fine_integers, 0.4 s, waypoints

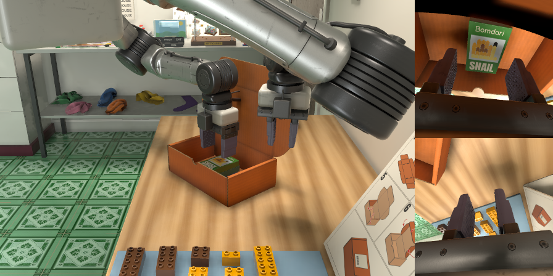R 382 -181 174, -1 0 -100, 72 -69 0, 30. L 344 15 88, 1 0 -100, 17 -99 1, 68. Base. Camera -119 -817 510, 43 82 -39, 88 -47 -1
38159,-18145,17382,-28899,-12309,113,3018,34406,1460,8770,31250,2614,134,6768,0,0,0

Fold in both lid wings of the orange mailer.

39303,-17053,20882,-26728,-16311,175,3018,32380,10454,13770,29826,-2987,2374,2968,0,17,-5
